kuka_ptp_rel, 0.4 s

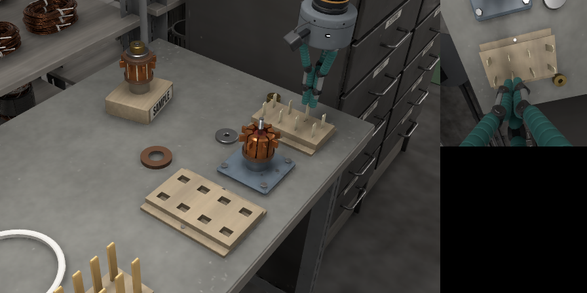R joints -27 50 33 110 -10 41 32, 536 -64 72, 3 0 -100, 91 41 2, 2. Torso joints 735. Camera 247 849 689, 37 -69 -62, -86 -50 4

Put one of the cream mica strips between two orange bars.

PTP_REL {A1 -3.16, A2 -0.47, A3 -9.55, A4 -2.82, A5 -4.56, A6 14.82, A7 18.89}
GRIP(0.0)
